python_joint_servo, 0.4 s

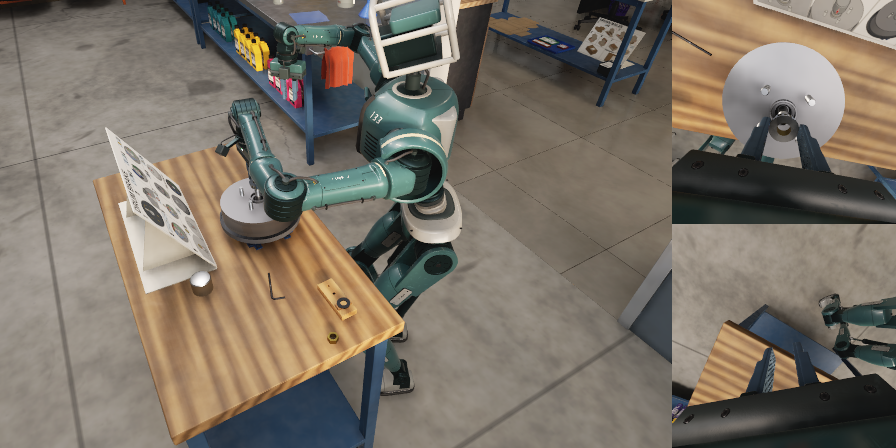R joints 112 75 -95 112 -78 103 -37, 385 -359 206, 0 1 -100, -97 26 1, 26. L joints 94 28 -81 98 95 -100 101, 447 84 173, -1 0 -100, 50 -87 0, 38. Torso joints 383. Base. Camera 223 1134 947, 0 -75 -67, -100 -1 1
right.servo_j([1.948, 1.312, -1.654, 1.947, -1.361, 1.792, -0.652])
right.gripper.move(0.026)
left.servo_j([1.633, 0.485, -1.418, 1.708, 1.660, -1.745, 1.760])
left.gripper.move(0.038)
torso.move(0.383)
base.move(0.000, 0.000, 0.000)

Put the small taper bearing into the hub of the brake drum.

left.servo_j([1.622, 0.495, -1.423, 1.726, 1.643, -1.732, 1.765])
left.gripper.move(0.001)
